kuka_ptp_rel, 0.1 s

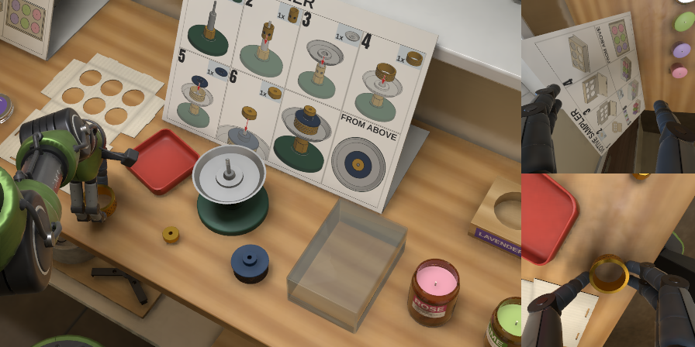R joints -55 -1 64 -15 -25 -158, 310 90 30, -2 -2 -100, -71 -71 2, 46, tips 0 -32 145, 12 32 146, -12 32 147. L joints 41 1 105 -28 -108 -46, 383 547 280, 35 29 -89, -94 11 -33, 126, tips 0 75 145, 12 -74 147, -12 -74 147. Torso joints 819. Base. Camera 39 -726 1154, 35 48 -80, 77 -64 -4

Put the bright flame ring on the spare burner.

R: PTP_REL {A1 0.00, A2 -0.44, A3 1.43, A4 0.44, A5 -0.97, A6 -0.50}
R: GRIP(31.8)
